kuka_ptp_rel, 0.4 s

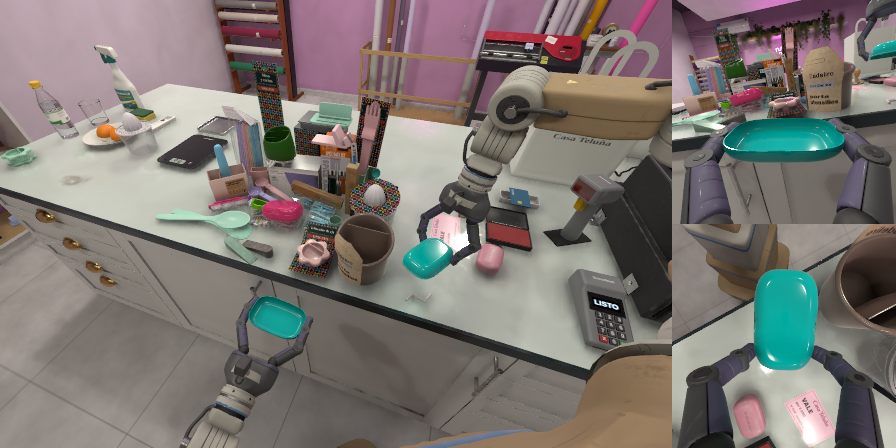R joints 106 63 -114 92 -76 23 105, 358 -403 116, -6 28 -96, 97 25 1, 59, tips 0 -38 145, 0 37 146. L joints 12 10 -68 77 24 15 104, 400 -59 42, 71 -70 7, -69 -71 -12, 101, tips 0 59 146, 0 -58 147. Torso joints 597. Camera 90 -37 570, 65 -31 -69, -43 -90 0

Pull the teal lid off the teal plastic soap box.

R: PTP_REL {A1 -6.69, A2 -6.96, A3 -5.06, A4 -21.93, A5 2.94, A6 3.35, A7 -18.23}
R: GRIP(43.6)
L: PTP_REL {A1 -0.40, A2 -1.60, A3 -1.53, A4 -3.67, A5 -4.11, A6 5.56, A7 2.89}
L: GRIP(85.8)
